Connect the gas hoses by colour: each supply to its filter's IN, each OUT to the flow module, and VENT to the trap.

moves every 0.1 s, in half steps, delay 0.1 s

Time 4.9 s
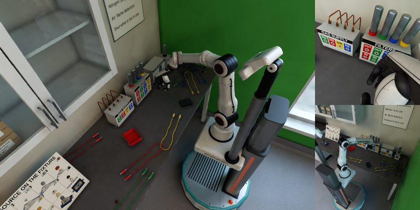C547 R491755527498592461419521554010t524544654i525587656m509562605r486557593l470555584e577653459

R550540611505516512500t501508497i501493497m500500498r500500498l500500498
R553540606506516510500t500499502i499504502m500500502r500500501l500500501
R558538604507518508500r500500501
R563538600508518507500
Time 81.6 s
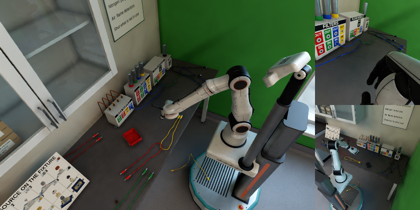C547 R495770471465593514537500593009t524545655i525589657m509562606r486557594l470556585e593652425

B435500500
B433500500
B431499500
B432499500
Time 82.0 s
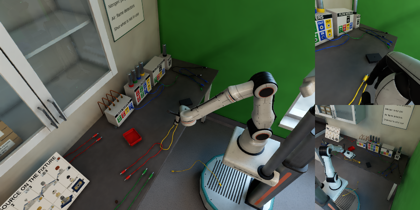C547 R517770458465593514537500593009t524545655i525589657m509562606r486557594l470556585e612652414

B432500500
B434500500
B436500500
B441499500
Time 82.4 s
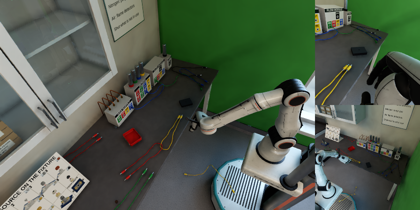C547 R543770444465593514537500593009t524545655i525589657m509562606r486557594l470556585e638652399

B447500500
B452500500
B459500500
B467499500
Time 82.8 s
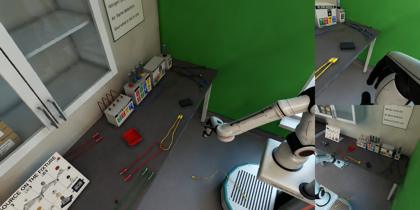C547 R564770431465592515537499593009t524545655i525589657m509562606r486557594l470556585e662652385

B477500500
B485500500
B493500500
hold
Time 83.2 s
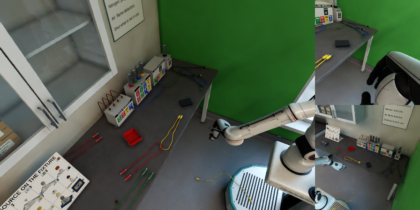C547 R571770427465592515537499593009t524545655i525589657m509562606r486557594l470556585e669652381

hold
hold
hold
hold
R502502501
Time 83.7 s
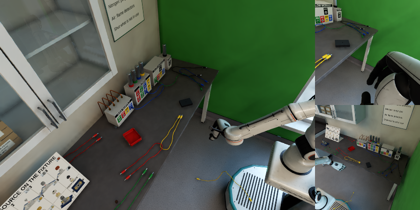C547 R570770428465593514537500593009t524545655i525589657m509562606r486557594l470556585e668652381

R502508501e500508500
R502514501e502516501
R502520501e503524499
R502524501e503528499
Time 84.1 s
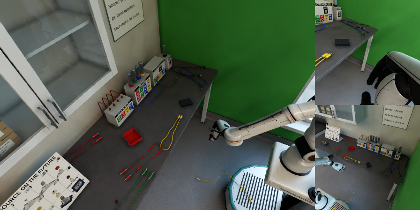C547 R570773428465593514537500593009t524545655i525589657m509562606r486557594l470556585e668654381

R503532499e502534501
R503538499e500538500
R502544501e497542501
R502548501e495542502
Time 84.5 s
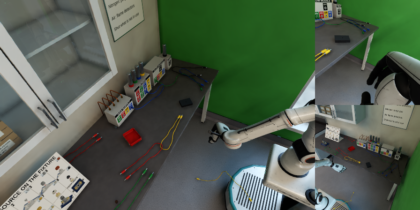C547 R570782428465593514537500593009t524545655i525589657m509562606r486557594l470556585e668664381

R502546501e496542500
R502542501e498542499
R502538501e502540501
R502540501e500540500
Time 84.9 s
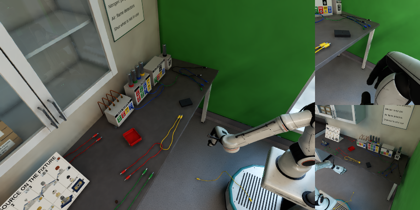C547 R570791428465593515537500593009t524545655i525589657m509562606r486557594l470556585e667671381

R502538501e500540500
R502538501e500540500
R503538499e500540500
R503538499e500540500
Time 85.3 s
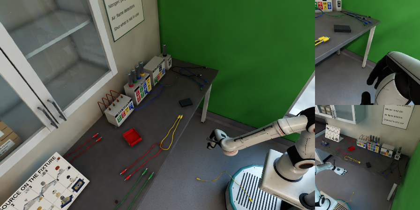C547 R571801428465593514537500593009t524545655i525589657m509562606r486557594l470556585e667682381

R500536500e502540501
R500538500e500542500
R502540501e500542500
R502540501e500540500
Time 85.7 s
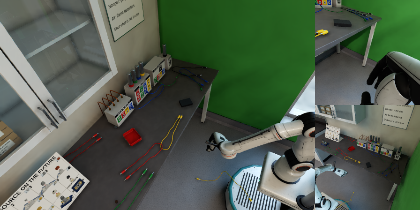C547 R570810428465593514537500593009t524545655i525589657m509562606r486557594l470556585e667691381

R502540501e500540500
R502538501e500540500
R502538501e502540501
R502538501e503540499
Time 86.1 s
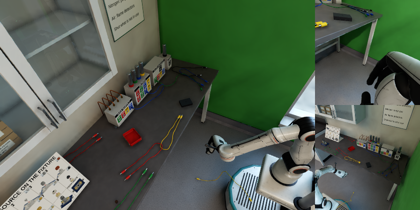C547 R570819428465593514537500593009t524545655i525589657m509562606r486557594l470556585e667700381

R503540499e500540500
R503540499e500540500
R502538501e500540500
R502538501e500540500
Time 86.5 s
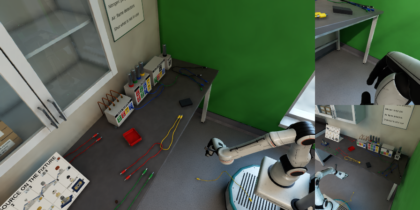C547 R571827428465593514537500593009t524545655i525589657m509562606r486557594l470556585e667707381

R502536501e500540500
R500536500e502540501
R500538500e500540500
R502538501e500540500
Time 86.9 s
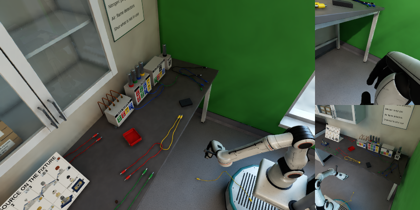C547 R570837428465593514537500593009t524545655i525589657m509562606r486557594l470556585e667718381

R502540501e500540500
R502540501e500542500
R502540501e500542500
R502538501e502540501
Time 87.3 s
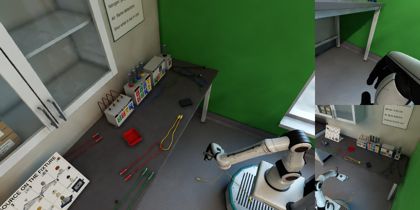C547 R570845428465593514537500593009t524545655i525589657m509562606r486557594l470556585e667724381

R503542499e500542500
R503542499e500542500
R500538500e500542500
R500540500e500542500
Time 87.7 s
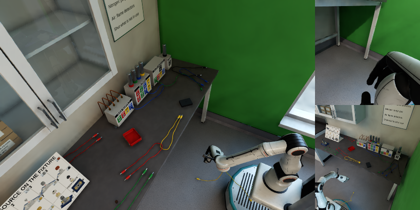C547 R571855428465593514537500593009t524545655i525589657m509562606r486557594l470556585e667736381

R502540501e500542500
R502540501e500542500
R502538501e502540501
R500534500e503538499
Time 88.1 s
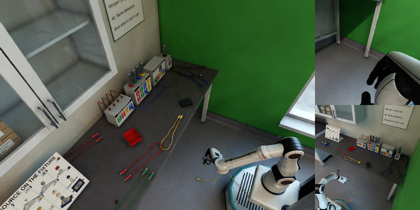C547 R570864428465593514537500593009t524545655i525589657m509562606r486557594l470556585e667745381

R502530501e505538498
R502522501e507534499
R502518501e504524500
R500510500e500512500
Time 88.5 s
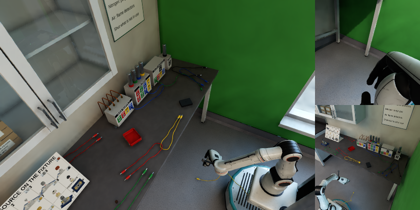C547 R571869428465593514537500593009t524545655i525589657m509562606r486557594l470556585e669752381

hold
R503502499
hold
hold
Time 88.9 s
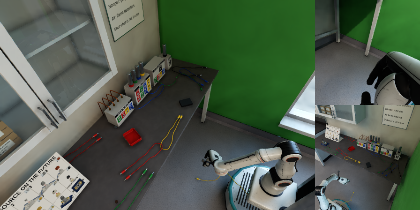C547 R571870428465593514537500593009t524545655i525589657m509562606r486557594l470556585e669752381

hold
R502528504499500497500
R504562509498500495500
R508596514495502493500
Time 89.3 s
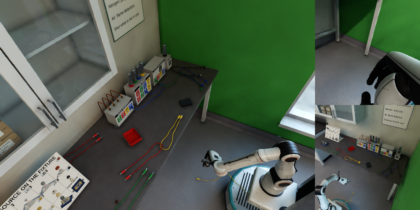C547 R571877428467593514537499593009t524545655i525589657m509562606r486557594l470556585e664754382

R510616515494502490500
R511628518494502490500
R511632518496502491500
R512632516496502491500
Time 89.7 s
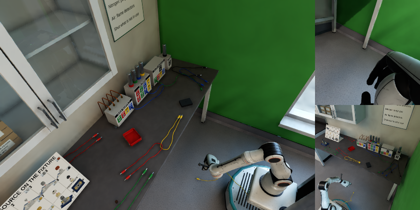C547 R573904432475596511539500592009t524545655i525589657m509562606r486557594l470556585e644763385

R510636515496502491500
R508632514496500491500
R511636513496502491500
R508632514495502493500
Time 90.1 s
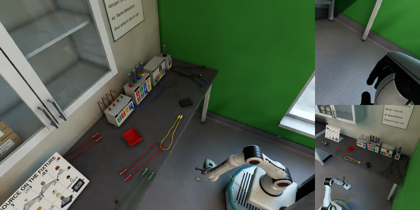C547 R575935435483598508540500592009t524545655i525589657m509562606r486557594l470556585e624781391

R507634511497500494500
R505634507498500495500
R504634505
R501636503500500500500
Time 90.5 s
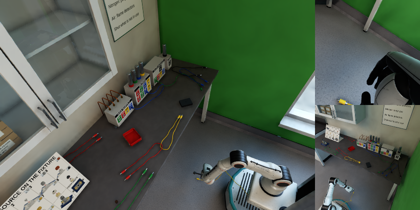C547 R577965437488599506541500591009t524545655i525589657m509562606r486557594l470556585e610805395

R499636502
R500632500
R500624500
R500598500
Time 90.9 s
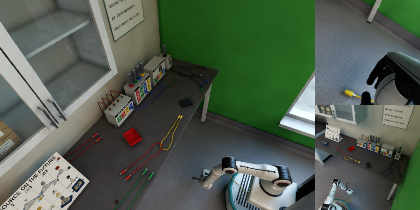C547 R577994437488599506541500591009t524545655i525589657m509562606r486557594l470556585e604832396

R498568499
R496530500
hold
R500498500
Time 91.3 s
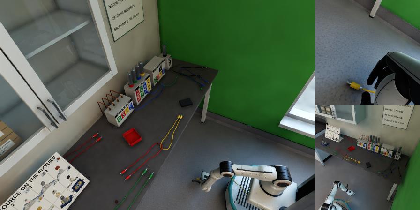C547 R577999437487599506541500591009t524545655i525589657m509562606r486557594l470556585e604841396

hold
hold
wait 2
R497498501
hold
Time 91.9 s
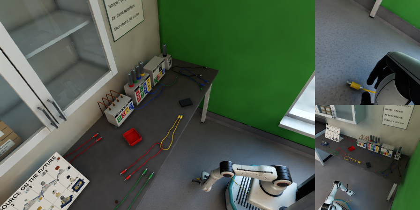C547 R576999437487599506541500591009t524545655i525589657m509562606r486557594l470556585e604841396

hold
hold
R490506513498500499500
R482514524498500496500
R482526524498500496500
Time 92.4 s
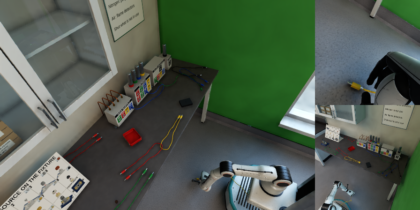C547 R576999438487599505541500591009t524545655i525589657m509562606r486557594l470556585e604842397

R487532515499500497500
R493534508
R496528502
R500516500
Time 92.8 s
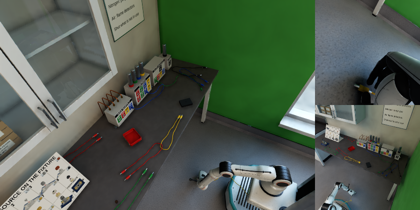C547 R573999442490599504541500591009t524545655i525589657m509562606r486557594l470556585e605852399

hold
Rt500503499i500497499m500500499r500500499l500500499
Rt501507498i501493498m500500496r500500496l500500496
Rt502513495i502488495m500499495l501500496
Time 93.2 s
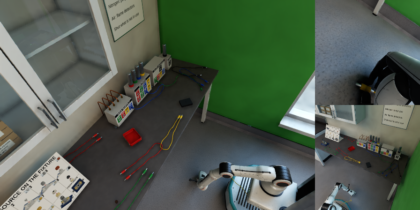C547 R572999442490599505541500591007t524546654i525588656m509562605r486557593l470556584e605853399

Rt503522490i504479489m500500495r500500496l501501496
Rt504529484i506473483m500500495r500500496l501501496
Rm500500495r500500496
Rt504529484i506473484m500500496r500501496l500501497
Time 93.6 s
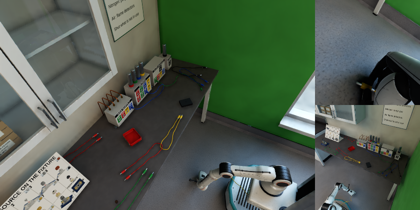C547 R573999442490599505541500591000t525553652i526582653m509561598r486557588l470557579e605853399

Rm500500496r500501496l500501497
Ri506472483m500500496r500501496l500501497
Rm500500496r499501496l500501497
hold
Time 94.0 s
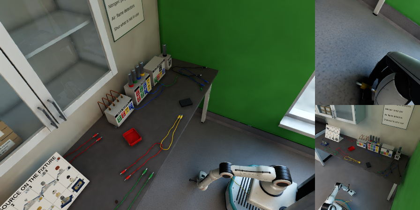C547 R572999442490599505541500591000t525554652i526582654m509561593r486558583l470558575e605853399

Rm500502498r499502498l500501498
hold
R500494500
R501470498m500501499r500502499
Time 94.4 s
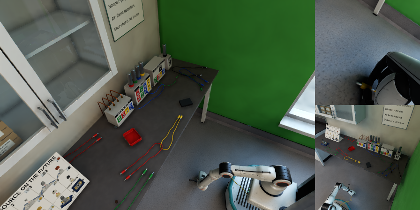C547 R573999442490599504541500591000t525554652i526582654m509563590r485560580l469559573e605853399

R501440498
R501406498
R505384496500500500500
R506374494
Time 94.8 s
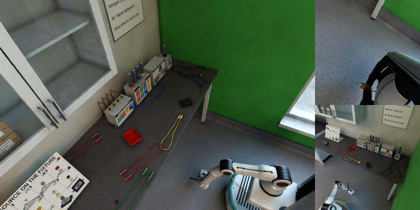C547 R573994441489599505540500591000t525554653i526582655m509564589r486561580l469559572e604833399

R508372493501502503500
R508372493
R509372492502500501500
R510372490502500501500
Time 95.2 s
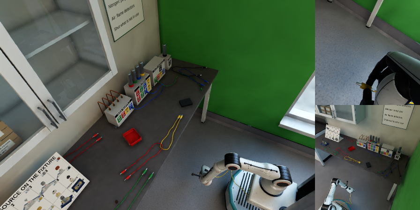C547 R574970439487599505541500591000t525554653i526582655m509564589r486561580l469559572e608813397

R511376488
R510372490501500503500
R510372490501500503500
R508372491501500503500
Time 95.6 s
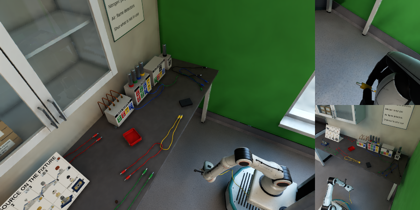C547 R577939437484599507540500591000t525554653i526582655m509564589r486561580l469559572e622783392

R506372490501502503500
R503374490501502503500
R501372489502500504500
R501370489502500504500
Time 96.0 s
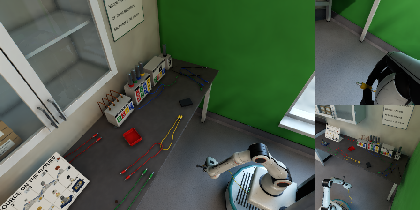C547 R578911434481598508541500591000t525554653i526582655m509564589r486561580l469559572e640766388

R500372491502500504500
R497372494502502505500
R495372493502502505500
R493376492502500504500
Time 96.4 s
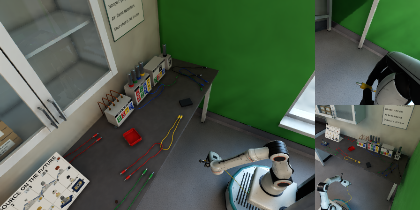C547 R577883433477597510541500591000t525554653i526582655m509564589r486561580l469559572e660755384

R492372491502500504500
R489370491502500505500
R490374494503500506500
R490374494503502506500
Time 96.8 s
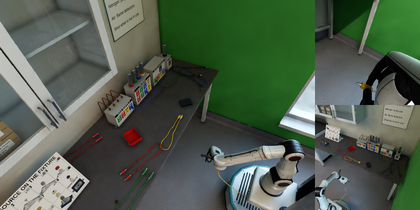C547 R575856431473596512541500591000t525554653i526582655m509564589r486561580l469559572e676751382

R491370492502502508500
R491374492504500509500
R491374495504500509500
R492372493504500509500
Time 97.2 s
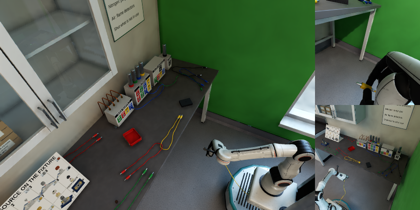C547 R573828429467593515541501591000t525554653i526582655m509564589r486561580l469559572e686750381

R494374494506500510500
R497372494505500512500
R497372494505500512500
R497370494506500513500
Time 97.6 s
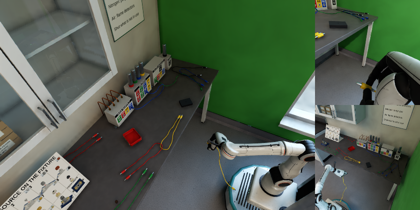C547 R572804428460590517541501591000t525554653i526582655m509564589r486561580l469559572e690749380

R498376495506500513500
R498372495506500513500
R499374493506500513500
R501374494507500516500
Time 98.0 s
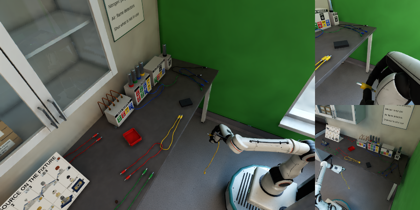C547 R571773427451585522541500591000t525554653i526582655m509564589r486561580l469559572e692749380

R501374494507500516500
R500372496505500515500
R500374496505500515500
R503376495507500516500
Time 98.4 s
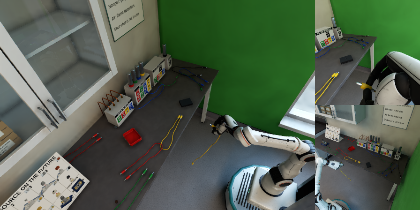C547 R571748426444579525542500591000t525554653i526582655m509564589r486561580l469559572e689749380

R503376495507500516500
R502382497507500516500
R500392496507500516500
R500410496506500513500
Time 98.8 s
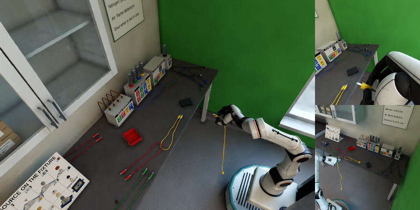C547 R572719424435570530542500591000t525554653i526582655m509564589r486561580l469559572e675751379

R501432498506500510500
R500460500
hold
hold
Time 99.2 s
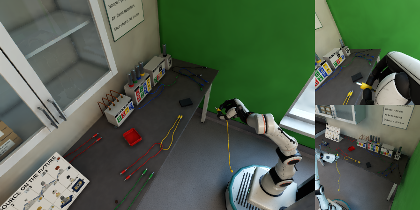C547 R572710424432567531542500591000t525554653i526582655m509564589r486561580l469559572e666753378

hold
hold
R502496501
R502490501e504492500
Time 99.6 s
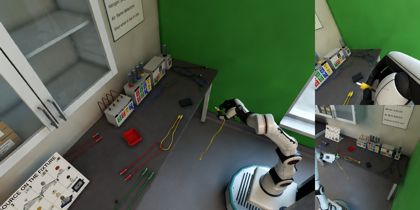C547 R572709424432566531542500591000t525554653i526582655m509564589r486561580l469559572e666753378

R502486501e506484501
R503478502e504478500
R502472501e502474501
R502466501e502466501
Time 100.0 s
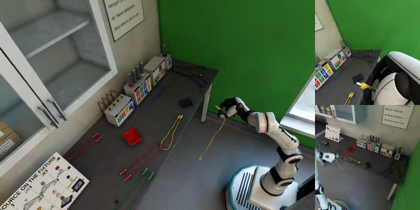C547 R572705424432566531542500591000t525554653i526582655m509564589r486561580l469559572e667748378

R502460501e502462501
R502454501e497460501
R502448501e489460499
R502446501e478464499
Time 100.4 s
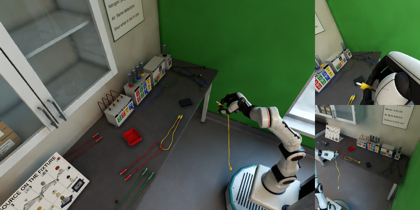C547 R572697424432566531542500591000t525554653i526582655m509564589r486561580l469559572e666742378

R502450501e487462499
R502452501e496458500
R502452501e500456500
R502454501e504456500
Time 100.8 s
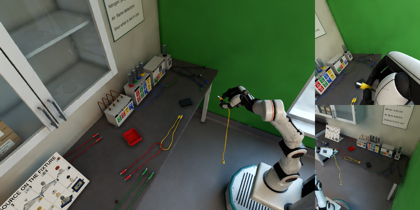C547 R571686424432566531542500591000t525554653i526582655m509564589r486561580l469559572e663733378

R503454502e500458500
R503456502e504458500
R502458501e502458501
R502454501e497458501
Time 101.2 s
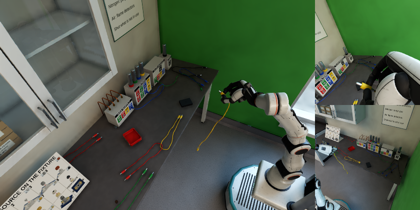C547 R572675424432566531542500591000t525554653i526582655m509564589r486561580l469559572e663721378

R502454501e496460500
R502456501e502458501
R503458502e511456501
R503456502e504456500
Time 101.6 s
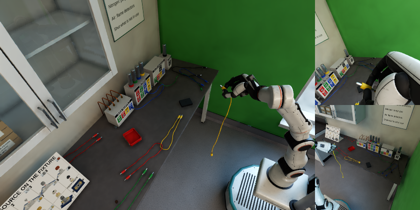C547 R571666424432566531542500591000t525554653i526582655m509564589r486561580l469559572e663712378

R503452502e494460499
R502454501e497458501
R502454501e500458500
R502456501e507454499
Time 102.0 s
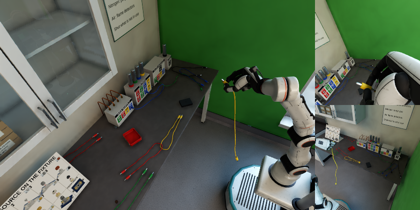C547 R571657424432566531542500591000t525554653i526582655m509564589r486561580l469559572e663705378

R502456501e506456501
R503454502e500458500
R503456502e504456500
R502454501e498458499
